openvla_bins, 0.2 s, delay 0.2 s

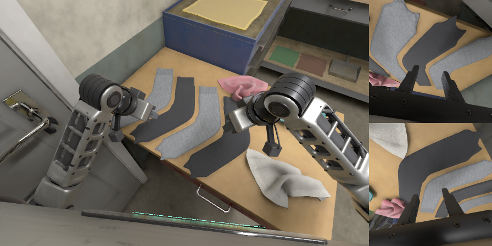R 148 5 479, -13 24 96, -92 33 -21, 49. L -120 -34 527, 21 12 97, -89 -38 24, 49. Base. Head 6 57. Camera 1339, 0 -54 -84

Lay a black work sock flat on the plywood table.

128 128 128 128 128 128 114 128 128 128 128 128 128 114 128 128 131 128 128
